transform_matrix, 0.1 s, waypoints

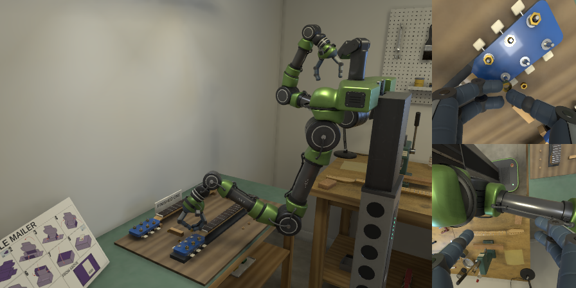R 222 -272 1548, -17 4 -98, 99 0 -17, 90, tips 0 -54 146, 12 53 147, -12 53 147. L 523 441 939, 5 4 -100, 70 71 7, 2, tips 0 11 128, 12 -10 131, -12 -6 130. Base. Camera -280 1441 1672, 54 -79 -27, -82 -57 1
right matrix: 0.005 0.985 -0.171 0.222 0.999 0.003 0.043 -0.272 0.042 -0.171 -0.984 1.548; gripper: 0.090; thumb: 0.000 -0.054 0.146; index: 0.012 0.053 0.147; middle: -0.012 0.053 0.147
left matrix: -0.714 0.698 0.054 0.523 0.700 0.713 0.041 0.441 -0.010 0.068 -0.998 0.939; gripper: 0.002; thumb: 0.000 0.011 0.128; index: 0.012 -0.010 0.131; middle: -0.012 -0.006 0.130
base: 0.000 0.000 0.000

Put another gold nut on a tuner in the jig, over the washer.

right matrix: 0.004 0.987 -0.162 0.222 0.999 0.003 0.041 -0.273 0.041 -0.162 -0.986 1.547
left matrix: -0.711 0.701 0.054 0.522 0.703 0.709 0.047 0.445 -0.005 0.071 -0.997 0.938; gripper: 0.001; thumb: 0.000 0.010 0.128; index: 0.012 -0.007 0.129; middle: -0.012 -0.007 0.130
